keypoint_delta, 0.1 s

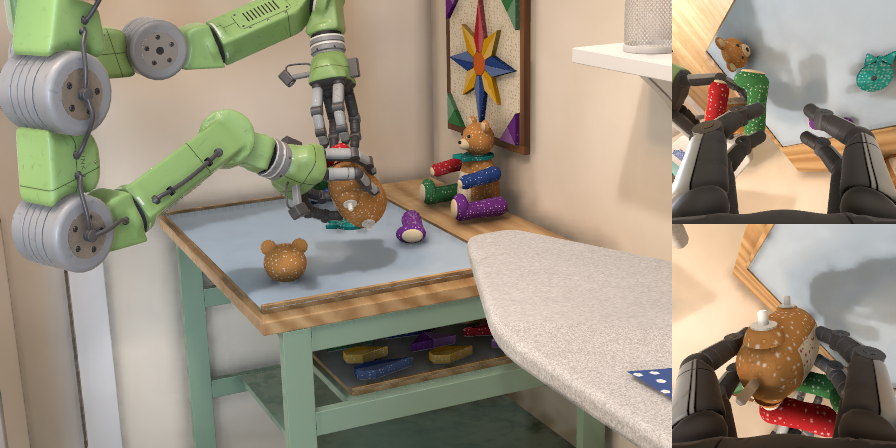R 6 439 1706, 71 48 52, -69 58 42, 65, tips 20 -40 146, 18 41 147, -18 42 146, -18 -41 146. L -11 385 1847, 8 92 -39, 26 36 90, 42, tips 19 29 147, 18 -29 146, -18 -30 146, -18 28 146. Base. Camera 577, -1 28 96, 100 4 0

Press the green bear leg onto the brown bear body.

R504503517492493512528506458t499534491i499448480m499450481r499550482 L489516550497504533510513517t500500500i500500500m500499500r500500500 B500500500
